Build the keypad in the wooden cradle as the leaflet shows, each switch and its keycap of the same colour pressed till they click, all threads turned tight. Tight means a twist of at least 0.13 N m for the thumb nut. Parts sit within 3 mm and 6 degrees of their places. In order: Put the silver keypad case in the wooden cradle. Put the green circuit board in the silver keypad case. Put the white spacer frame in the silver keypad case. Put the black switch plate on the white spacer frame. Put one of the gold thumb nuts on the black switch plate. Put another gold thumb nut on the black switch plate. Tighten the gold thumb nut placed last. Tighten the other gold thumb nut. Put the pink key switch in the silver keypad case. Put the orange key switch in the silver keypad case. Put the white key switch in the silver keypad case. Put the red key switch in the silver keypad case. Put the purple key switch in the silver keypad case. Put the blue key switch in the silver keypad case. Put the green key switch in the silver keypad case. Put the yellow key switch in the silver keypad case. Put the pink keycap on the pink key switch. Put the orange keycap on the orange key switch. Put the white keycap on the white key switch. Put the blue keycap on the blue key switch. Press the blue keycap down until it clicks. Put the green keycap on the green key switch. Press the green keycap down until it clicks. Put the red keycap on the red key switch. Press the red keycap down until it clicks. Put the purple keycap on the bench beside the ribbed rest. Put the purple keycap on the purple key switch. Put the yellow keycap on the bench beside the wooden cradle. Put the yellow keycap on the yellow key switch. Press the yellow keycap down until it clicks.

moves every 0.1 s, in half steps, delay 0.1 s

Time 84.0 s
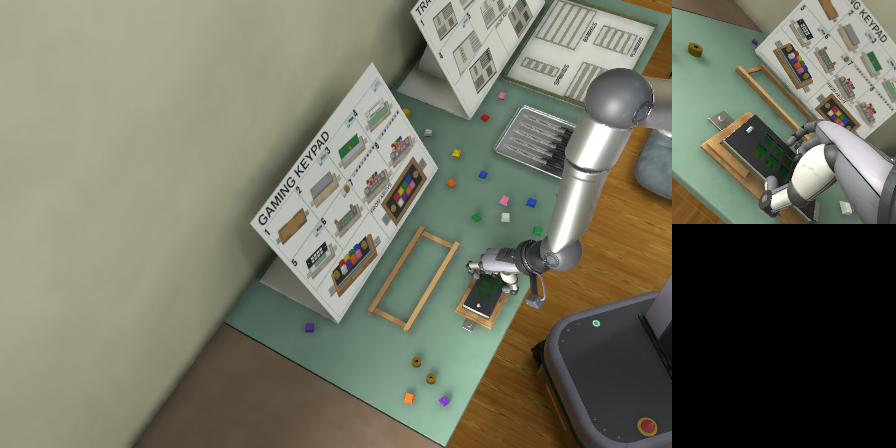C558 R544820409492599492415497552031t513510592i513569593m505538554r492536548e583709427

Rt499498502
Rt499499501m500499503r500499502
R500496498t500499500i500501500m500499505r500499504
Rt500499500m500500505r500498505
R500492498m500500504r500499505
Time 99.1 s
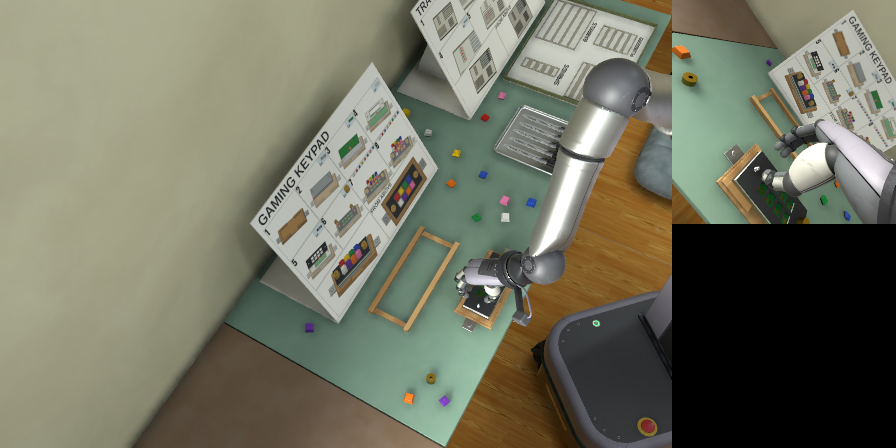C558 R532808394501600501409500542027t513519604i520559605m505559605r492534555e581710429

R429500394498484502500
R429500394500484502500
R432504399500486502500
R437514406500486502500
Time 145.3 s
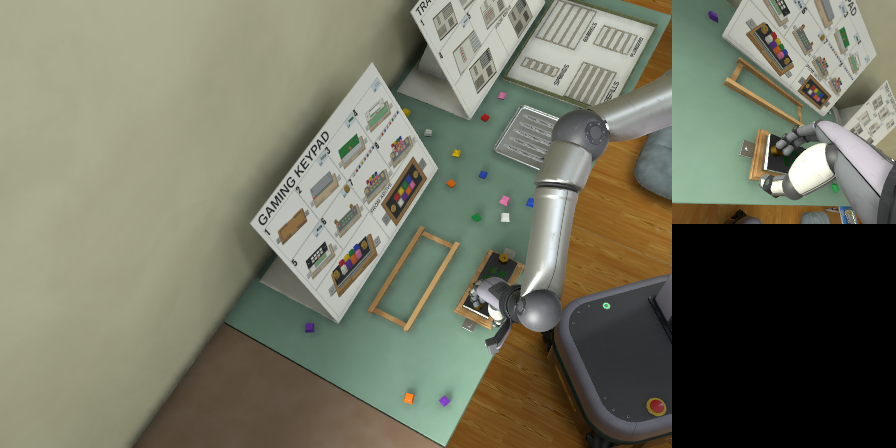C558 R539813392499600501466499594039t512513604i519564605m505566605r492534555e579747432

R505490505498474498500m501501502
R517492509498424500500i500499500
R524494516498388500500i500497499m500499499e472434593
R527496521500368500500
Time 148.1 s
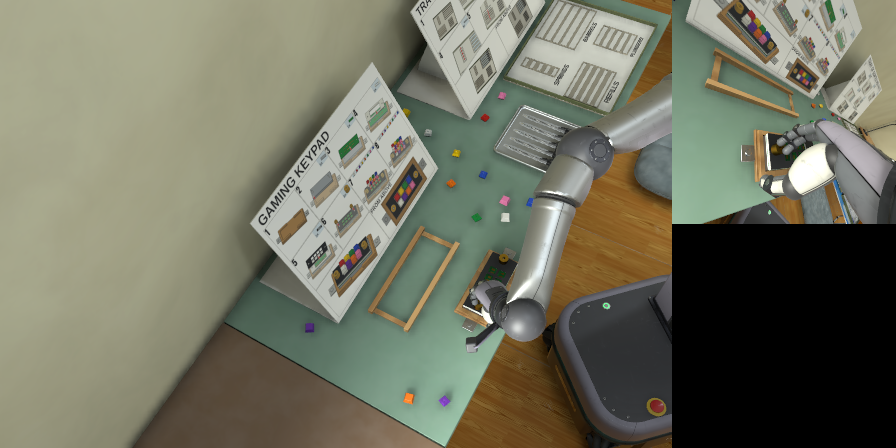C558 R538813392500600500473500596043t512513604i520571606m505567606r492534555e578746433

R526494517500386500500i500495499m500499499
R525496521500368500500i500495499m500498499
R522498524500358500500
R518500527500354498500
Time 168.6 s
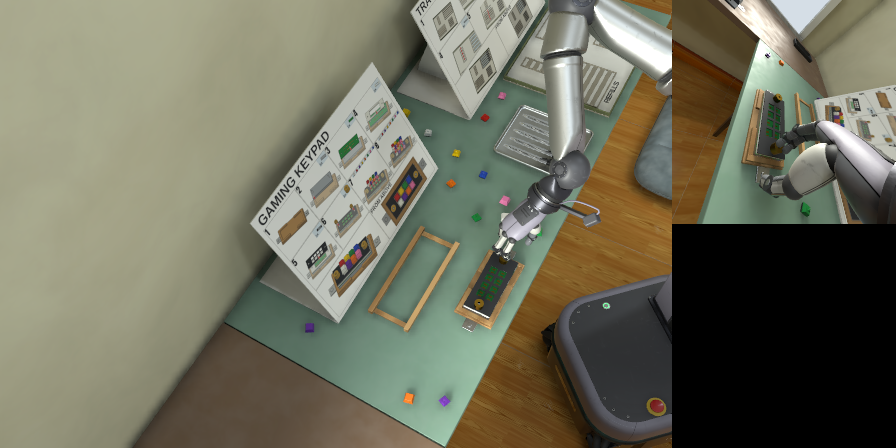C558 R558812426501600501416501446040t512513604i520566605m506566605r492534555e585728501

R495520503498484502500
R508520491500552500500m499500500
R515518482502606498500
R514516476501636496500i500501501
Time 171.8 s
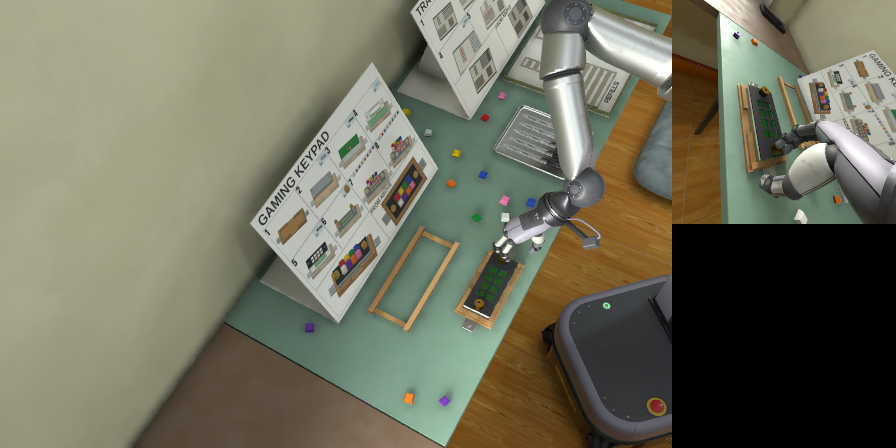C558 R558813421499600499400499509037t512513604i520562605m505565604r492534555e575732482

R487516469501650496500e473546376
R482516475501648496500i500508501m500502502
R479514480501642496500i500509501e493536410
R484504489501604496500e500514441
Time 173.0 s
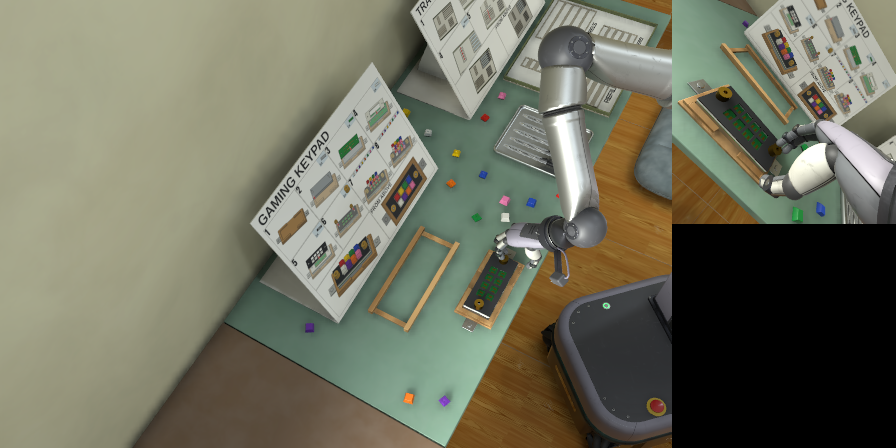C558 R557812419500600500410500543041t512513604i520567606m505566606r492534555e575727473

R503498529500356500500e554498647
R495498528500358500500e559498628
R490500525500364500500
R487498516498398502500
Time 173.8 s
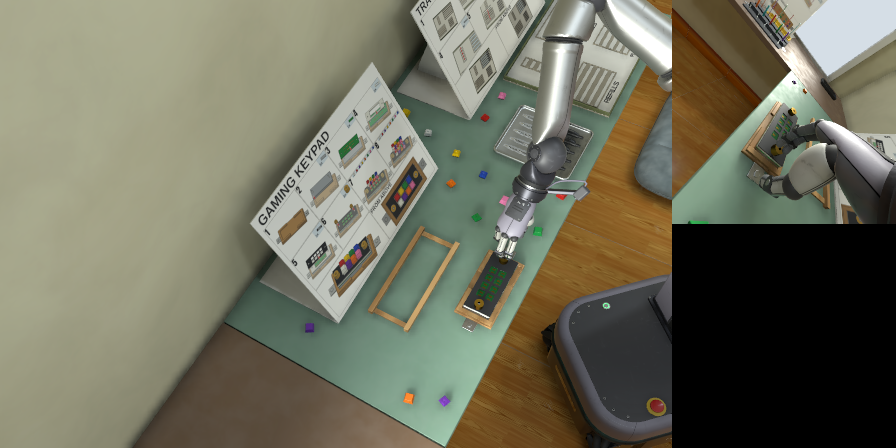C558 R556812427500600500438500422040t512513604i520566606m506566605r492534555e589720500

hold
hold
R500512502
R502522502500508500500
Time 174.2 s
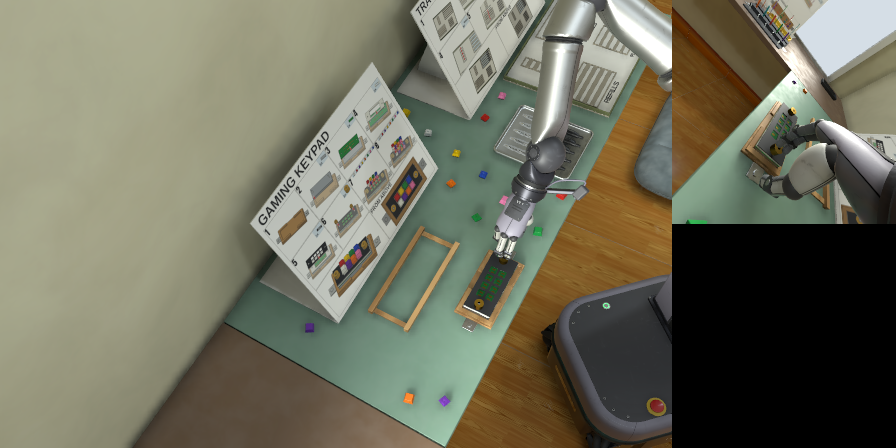C558 R556812427500600500437500422040t512513604i520566606m506566605r492534555e588720500

R509522495500544500500
R515518486502588498500
R516516478502624498500
R511516471502640498500
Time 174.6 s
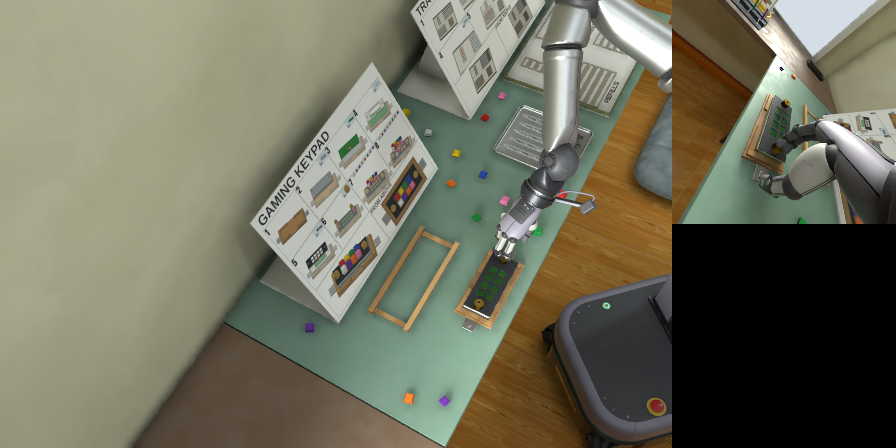C558 R557813426500600499416499445040t512513604i520565605m506566605r492534555e586727502

R505516468500646498500e435524359
R499516467500648498500m499500501e444532352
R493516468501648496500i500504500m499501501e457544361
R489516470501648496500i500506501
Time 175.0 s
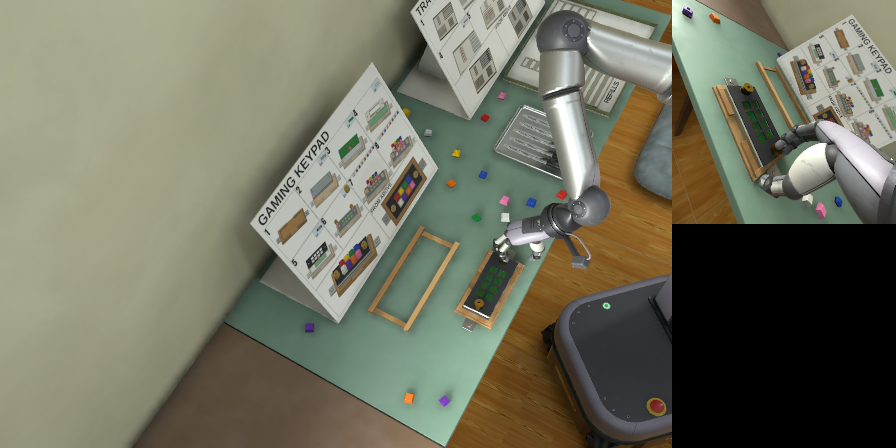C558 R557813419498600499408499540037t512513604i520561605m505564604r492534555e574732476

R482516475501648496500i500507501m500502501
R479514480501644496500i500508501m500503502e492542407
R482504487499606496500i500509501m500503502e500516439
R490492496m500503502
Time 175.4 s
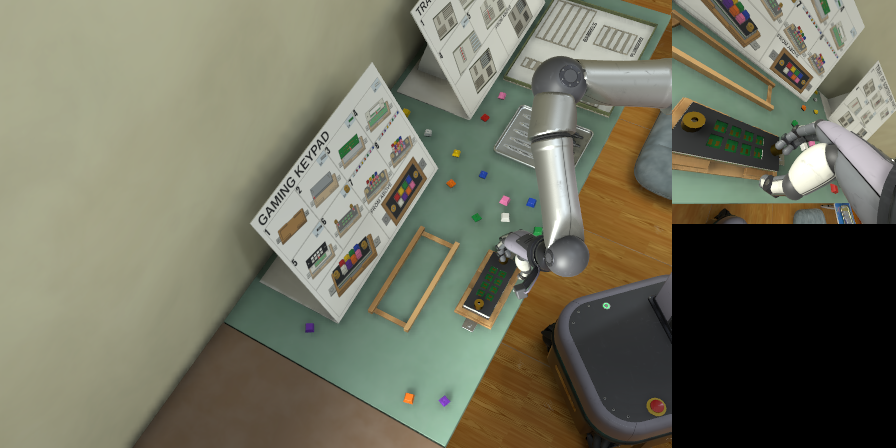C558 R554813416498600501462499592037t512513604i520562605m505565604r492534555e572738462

R503490507498482498500i501509501m500503502
R516490513498418498500i501502500
R526492517500374500500i500497500m500500499
R527496521500358500500i500495500m500498499
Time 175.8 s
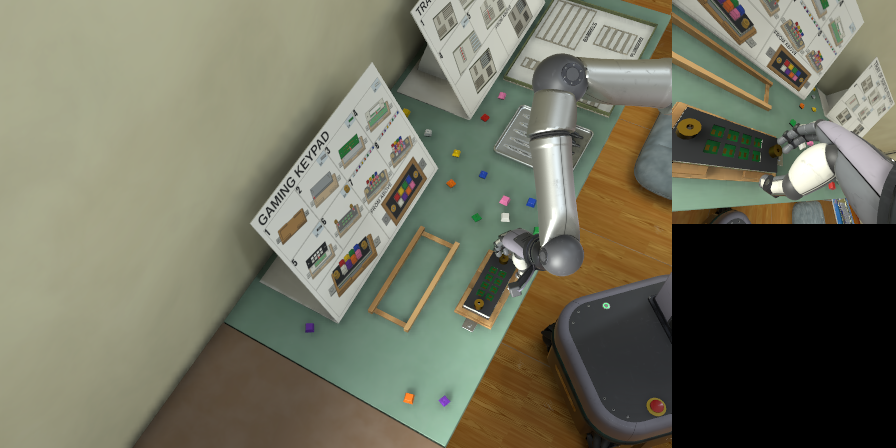C558 R555812417500600500439500579042t512513604i520569605m505568606r492534555e573733465

R520498524500354500500
R513498529500354500500e532474633
R507498530500354500500e543488649
R503498531500354500500e557500654
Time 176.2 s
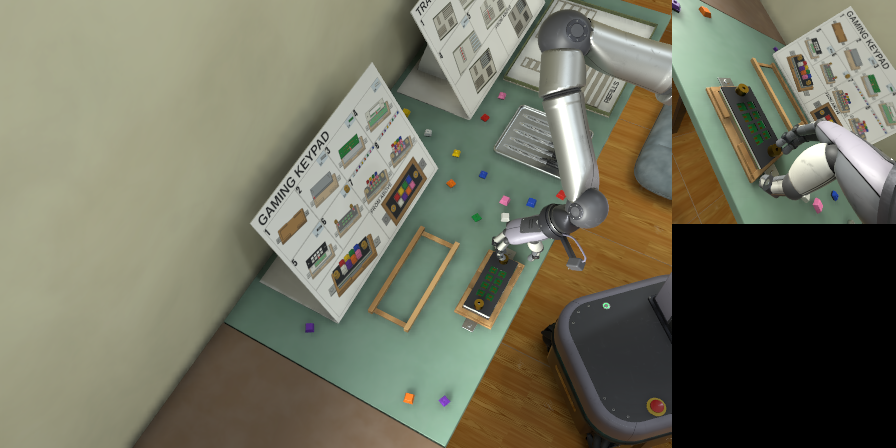C558 R557812422501600500400501502040t512513604i520566606m505566605r492534555e578727486

R495498528500356500500e563500631
R490500525500360500500
R487508518498394502500
R490516510
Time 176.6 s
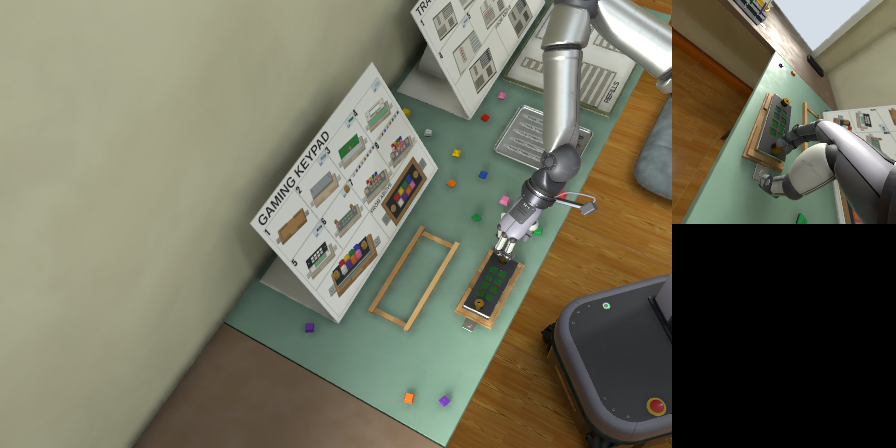C558 R557812427501600501431501428040t512513604i520566606m505566605r492534555e588725503

R500520500500512502500
R512518490502572498500
R516518480500616498500
R511516473500638498500
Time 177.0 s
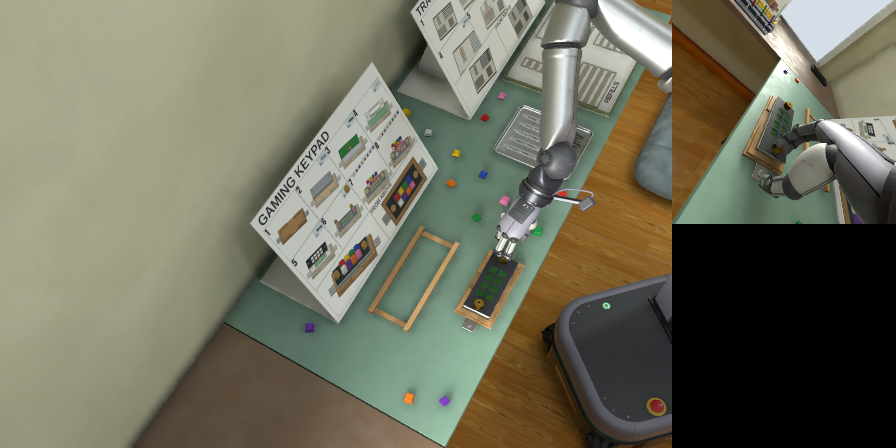C558 R558813426499600499415499448040t512513604i520566605m505566605r492534555e585730502

R505516468500648498500i499500500e428524362
R500516465501650496500e437528347
R496516467501650496500i499503500e452536352
R489516470501650496500i499505501e466546364
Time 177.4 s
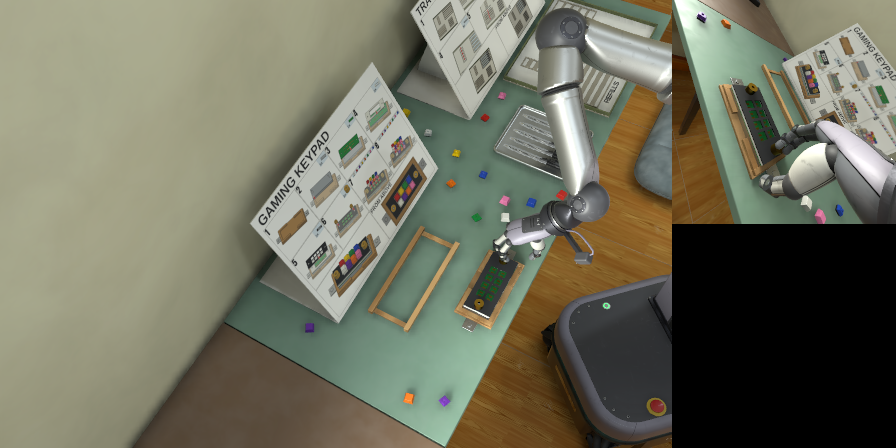C558 R558813420499600499403499523037t512513604i520562604m505565604r492534555e576732485

R484514473501650496500i499506501m501502502e478550389
R479514478501648496500i500508501e489542399
R480508484501622496500m501503502e499518423
R487496494500574498500i500509501e506490452
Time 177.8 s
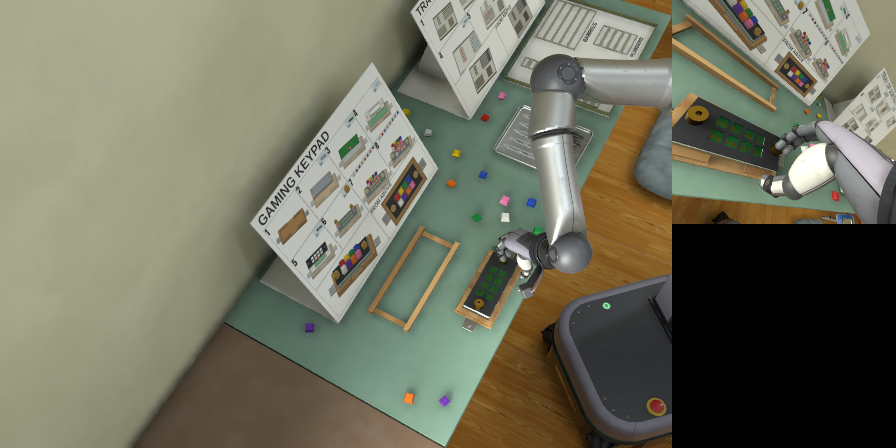C558 R554813416499600500464499593037t512513604i520562604m505564604r492534555e572739461

R498490502498506498500i500509501m500504502e508472489
R512490510498436500500i500507501
R524492516500386500500i500499500m500503501
R527494519500362500500i500496500m500499499
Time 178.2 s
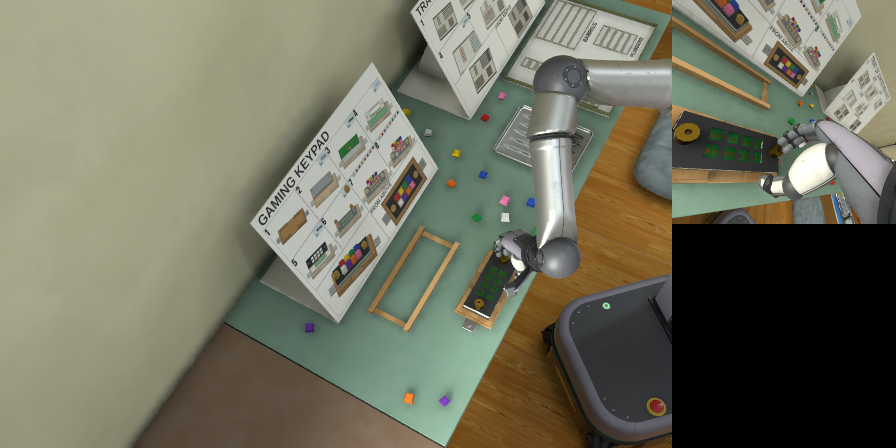C558 R555812417500600500444500583043t512513604i520571606m506568606r492534555e573732463

R523496522500356500500i500495500m500498499
R516498527500356500500
R511498530500354500500
R505498531500354500500e551496651
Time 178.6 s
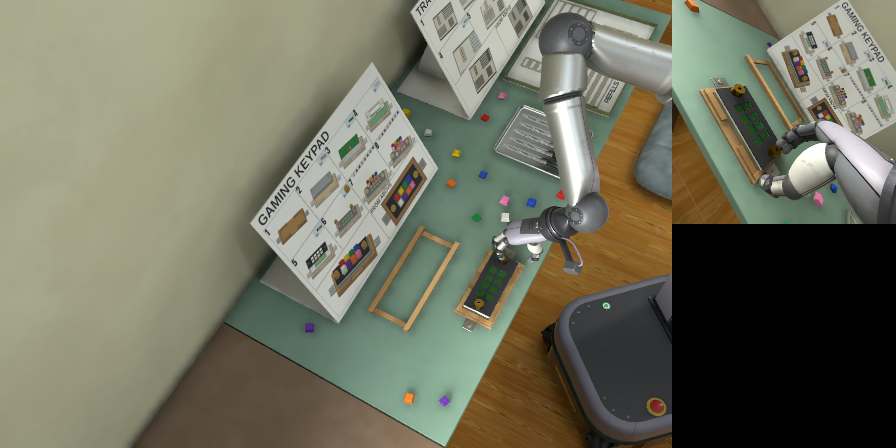C558 R557812422500600500400500509040t512513604i520566606m505566605r492534555e578726483

R499498528500356500500e559502640
R492500525500360500500
R488504520500382500500
R488512512498426502500
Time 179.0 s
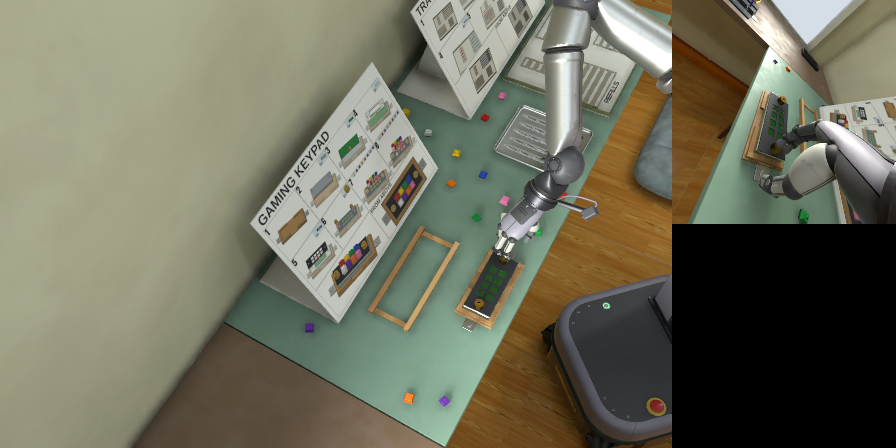C558 R557812427501600501427501432040t512513604i520566606m505566605r492534555e587724501

R495520503498484502500
R508518491500550500500
R515518484502600498500
R514516476502630498500i501501500
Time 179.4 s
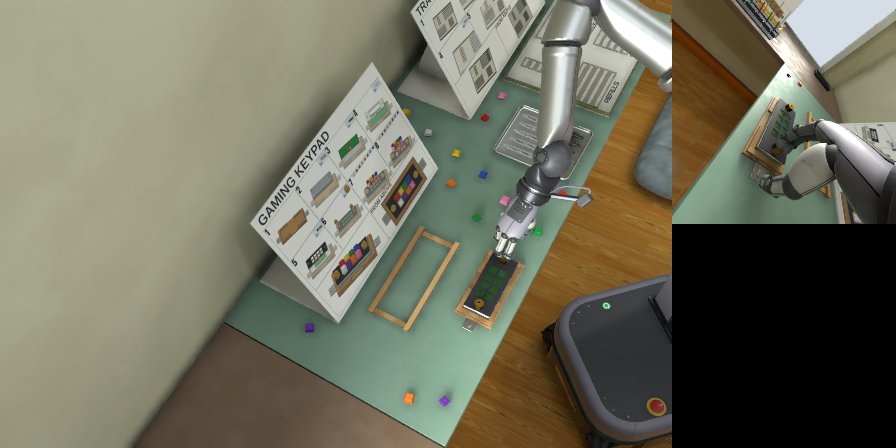C558 R557813426500600499419499442040t512513604i520565605m506566605r492534555e585728502

R509516469500644498500e430530378
R502516466500648498500i500502500e436526355
R498516467500650498500i500504501m499500501e448532351
R491514468501650496500i500506501e463540362
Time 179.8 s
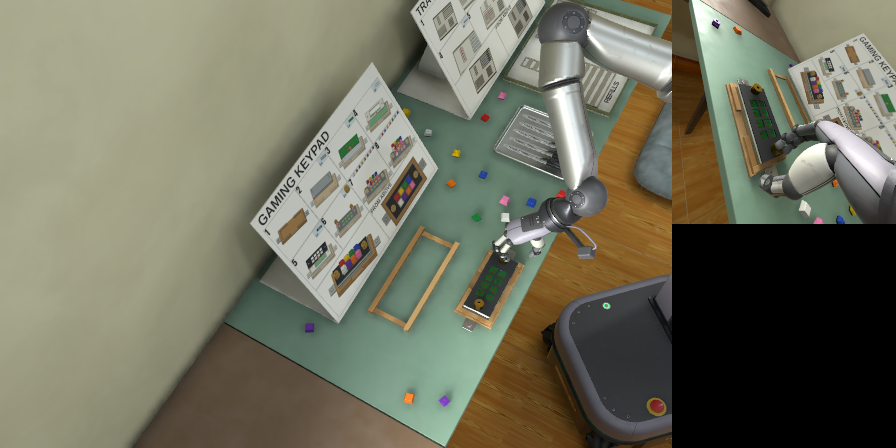C558 R558813420498600499403499525036t512513604i520561604m506564604r492534555e575732480

R487514471501650496500i500507502m499502502e474550380
R480514476501650496500i500509502m499503502e483552396
R479512482501638496500e494534414
R483500491501594496500i501511501m500504502e501512449
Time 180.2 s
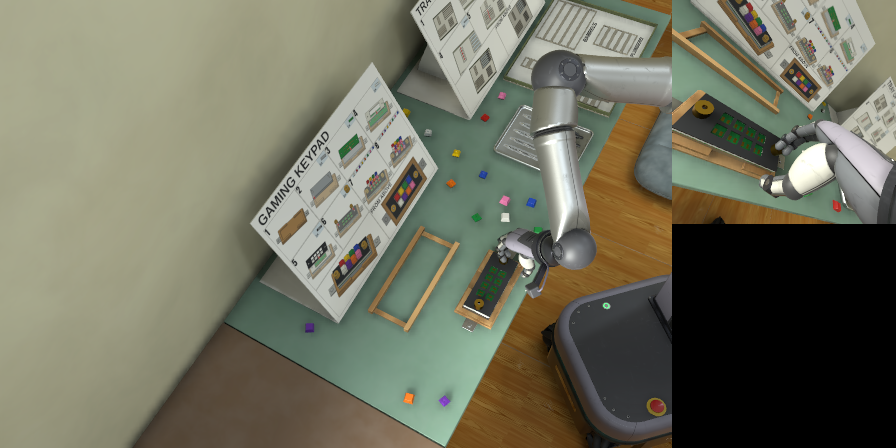C558 R554813416499600500458499591037t512513604i519561605m505564605r492534555e572738461

R494492501498536498500i501511501
R509490510498462500500i501511500
R520492514498404500500i500502500m500503501
R528494517500368500500i500495499m500500499
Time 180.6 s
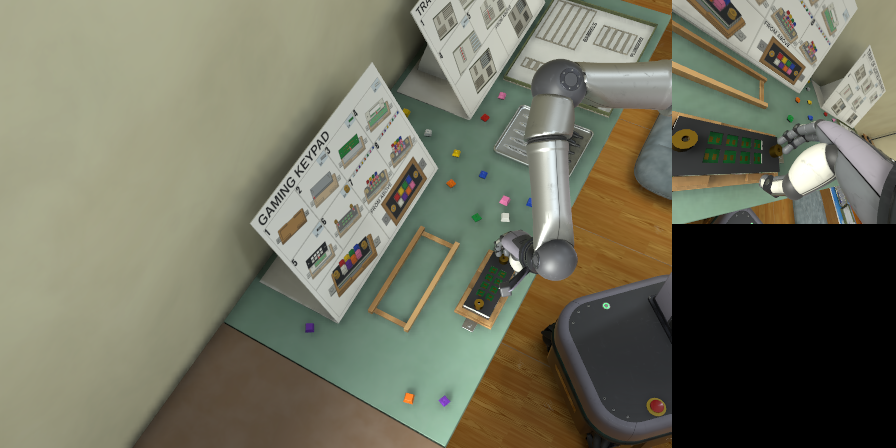C558 R554812416500600500460500592044t512513604i520572606m505567606r492534555e572737460

R525496521500356500500i500494500m500498499
R520498526500354500500
R513498529500354500500i500498500e535478638
R507498530500356500500e547494650
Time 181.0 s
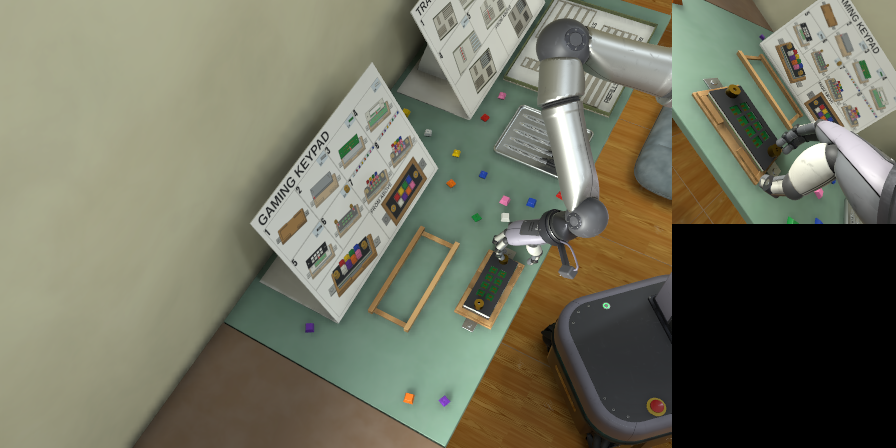C558 R557812421500600500402500518040t512513604i520566605m505566605r492534555e577728482

R501498529500356500500e558504648
R493498527500360500500
R488500524500368500500
R487498514498406502500
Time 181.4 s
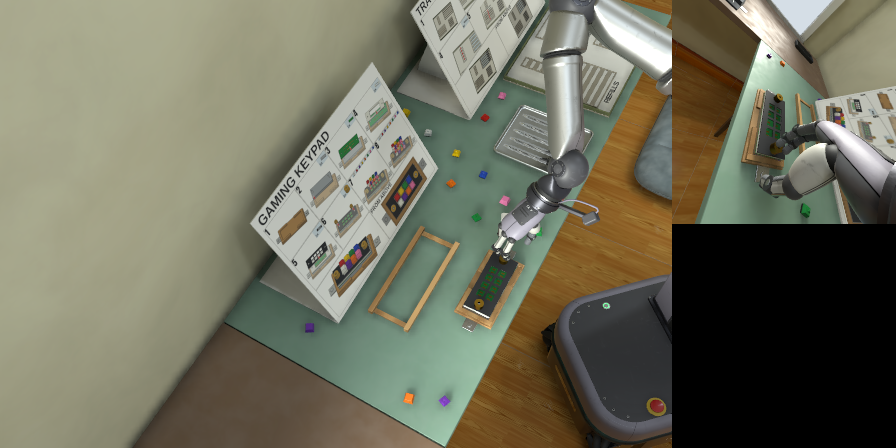C558 R557812426502600501422502437040t512513604i520566605m505566605r492534555e586727503

R489494504497452504500
hold
R498498500
R500500500500500500500
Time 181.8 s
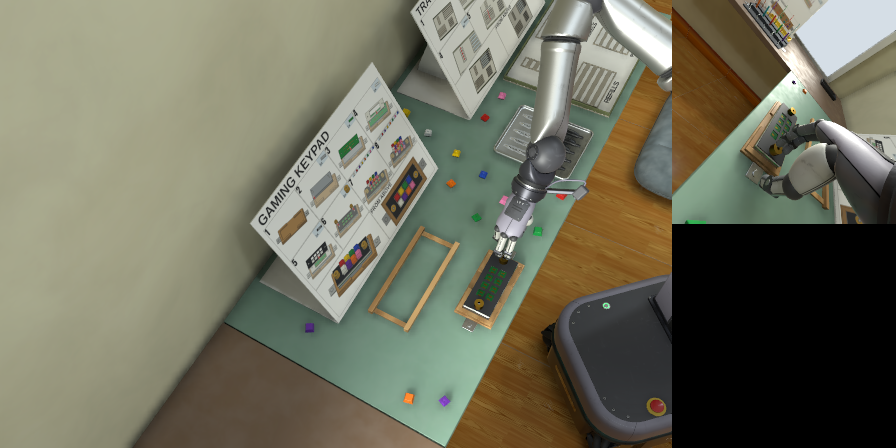C558 R556812427500600500437500422040t512513604i520566605m505566605r492534555e589723503

hold
hold
R502512500
R504524501500508500500
R511524494502548498500
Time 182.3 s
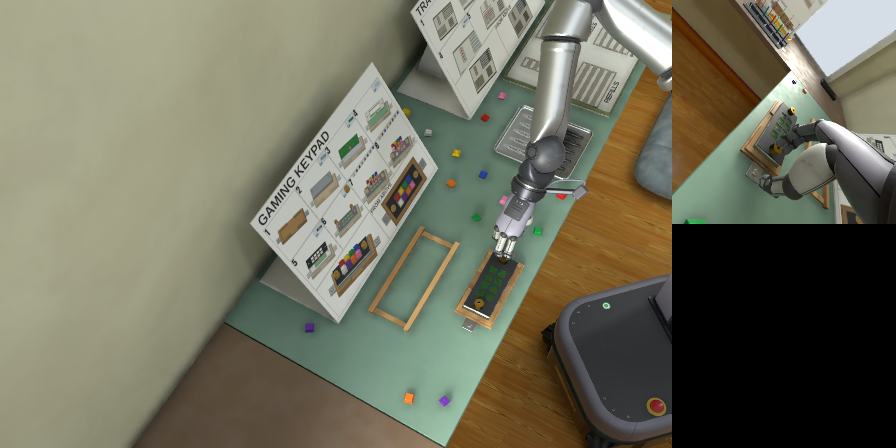C558 R556813427500600500437500422040t512513604i520566605m505566605r492534555e588725504

R517518487502592498500
R516516476500628498500
R511516469500642498500e430528387
R506516466500648498500m500499501e432526354
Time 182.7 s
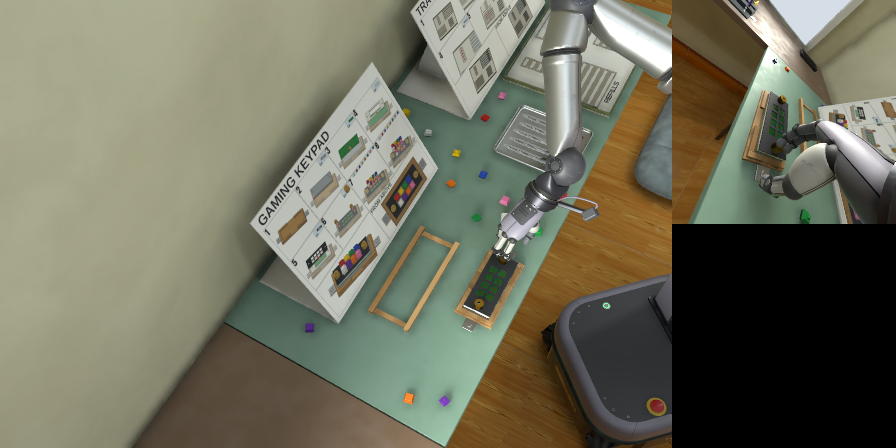C558 R558813424499600499406499466039t512513604i521564605m505566605r492534555e580732495

R500516465501648496500e445528348
R493516468501648496500i499504501e460536357
R489516470501648496500i499505501e471548373
R482516475501648496500i499507501m501503502e482548391
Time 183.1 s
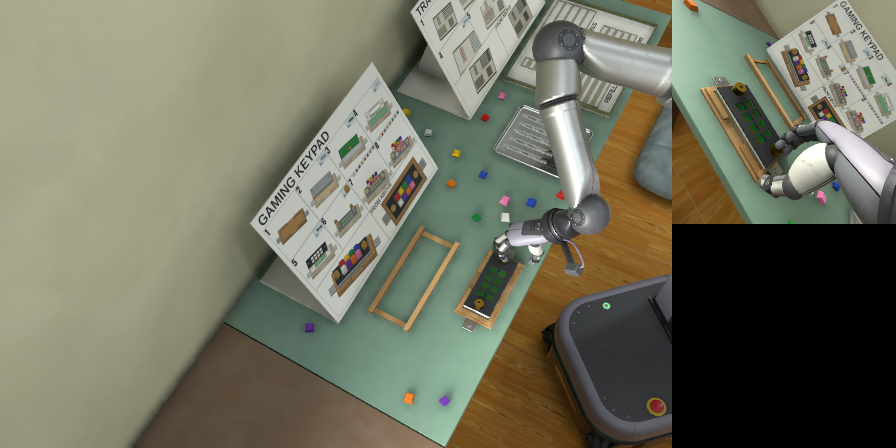C558 R557813419498600499415499552036t512513604i520561604m505564604r492534555e572737471

R479514480501642496500e495528402
R482504489499602496500i499508501e505496436
R490492496499548496500i499509501m501504502e507480469
R503490505498474498500i500508501
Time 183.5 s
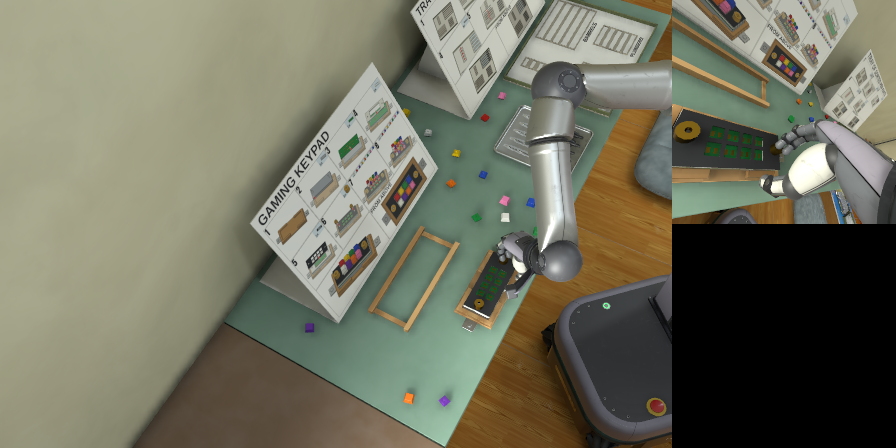C558 R554813415499600501473499596038t512513604i519564605m505565605r492534555e572738458

R516490513498412500500i501504500
R525494519498372500500i501497500m500499500
R527496521500358500500i500495500m499498499
R520498526500354500500i500496500
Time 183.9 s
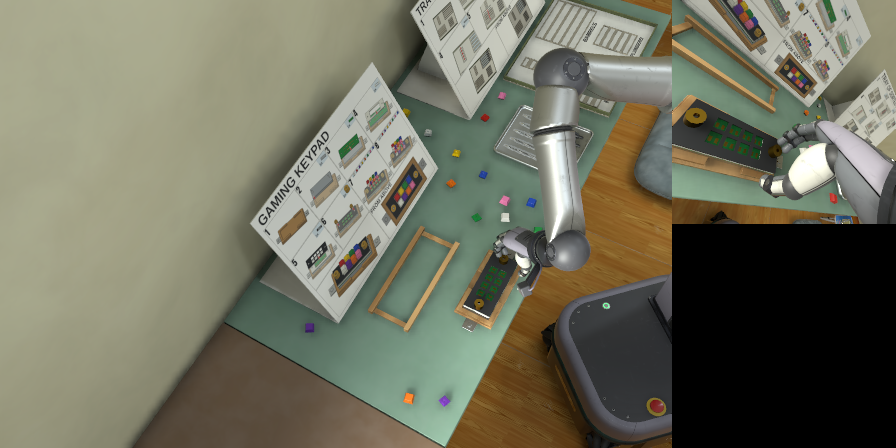C558 R556812418500600500429500571042t512513604i520569606m506567606r492534555e574730469

R513498529500354500500e532476633
R507498530500354500500e543490649
R503498531500356500500e556502648
R495498528500358500500
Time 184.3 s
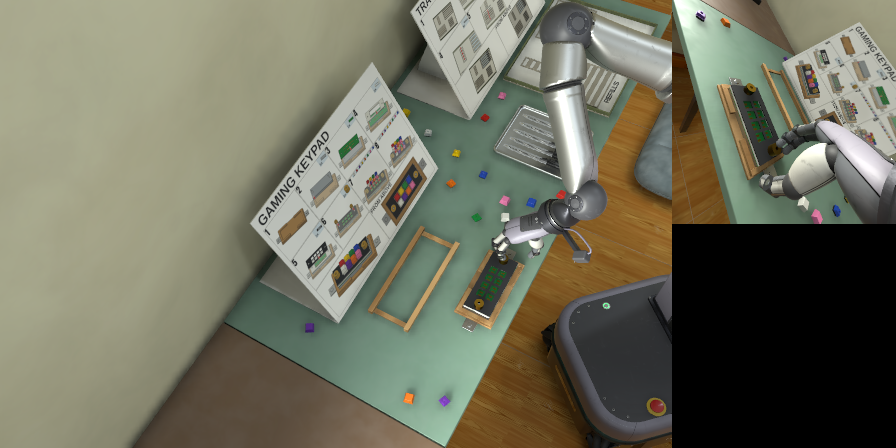C558 R557812423501600500401501489040t512513604i520566606m505566605r492534555e581727493

R490500525500364500500
R487506518498398502500
R488516510
R500522498500512500500
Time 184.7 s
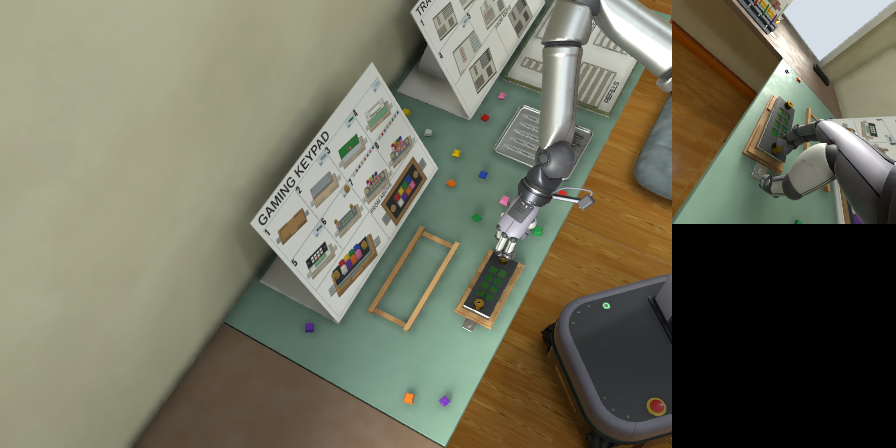C558 R556813427500600500434500425040t512513604i520566606m505565605r492534555e588723502

R512518488502572498500
R516518480502616498500
R513516472500638498500e433540405
R505516468500646498500e431528368
